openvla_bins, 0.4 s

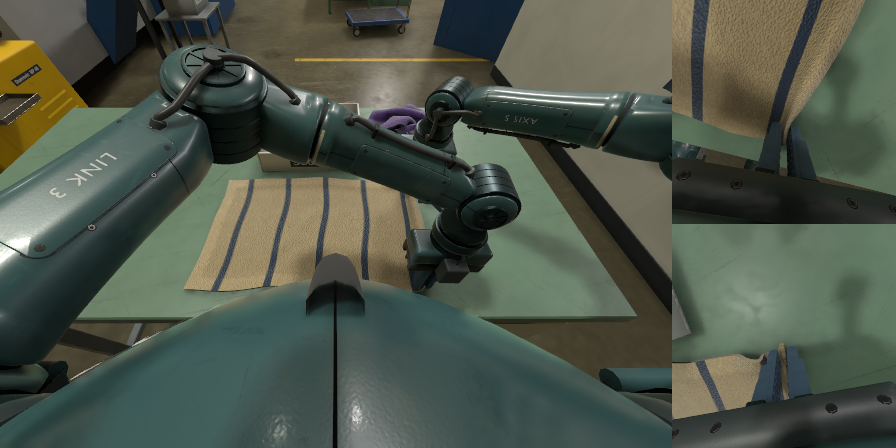R 171 -100 601, -7 48 87, 100 4 6, 9. L 157 102 457, -7 64 77, 100 4 7, 9. Base. Head 0 54. Camera 1265, 0 -58 -81

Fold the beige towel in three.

120 122 121 127 129 129 2 120 123 121 129 131 125 0 128 128 128 128 128
